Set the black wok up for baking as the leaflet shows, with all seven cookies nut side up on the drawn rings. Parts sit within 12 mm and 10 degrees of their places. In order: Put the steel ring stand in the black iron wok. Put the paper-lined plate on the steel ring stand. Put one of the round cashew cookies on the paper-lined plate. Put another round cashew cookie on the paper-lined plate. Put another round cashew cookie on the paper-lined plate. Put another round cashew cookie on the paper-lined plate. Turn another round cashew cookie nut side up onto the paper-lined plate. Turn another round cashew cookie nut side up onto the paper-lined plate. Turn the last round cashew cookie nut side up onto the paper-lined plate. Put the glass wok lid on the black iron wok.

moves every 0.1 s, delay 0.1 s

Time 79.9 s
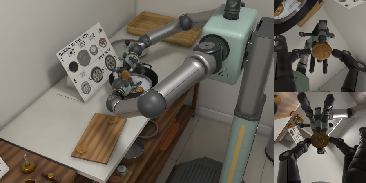C536 R488734608480500402569429486042t500469645i523591638m500528647r477591638e574713713 L487735606520500598430430514049t500537635i523413641m500470632r477420644e514684485

Lt500502501i500489491r500485490
Lt500499498i500492493r500490492
R502499503 L501499499t500499497r500493494
R504500513503499500500 L499499489499500501500t500497495i500497497
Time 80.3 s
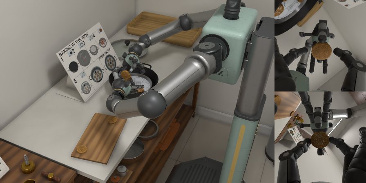C536 R488734608480500402569429486042t500469645i523591638m500528647r477591638e574713713 L487735606520500598430430514060t500541640i523401632m500464636r477402633e514684485

R506500523508498500500 L496500478495499501500
R507501526517496501500e495459516 L494503474486498501500
R507503523525493501500e485445511 L494505476477497502500
R506503520528492501500 L494506480472497502500
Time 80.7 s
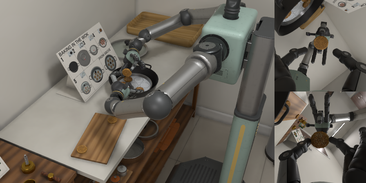C536 R489735616484513402570432479042t500469645i523591638m500528647r477591638e574704718 L485736598518510598431431520057t500538636i523398629m500464636r477398629e520681479

R505504518529492501500 L495508485471497502500
R505504518529492501500 L495508490470497502500
R505504517529492501500 L495508491470497502500
R505504516529492501500 L495507492471497502500
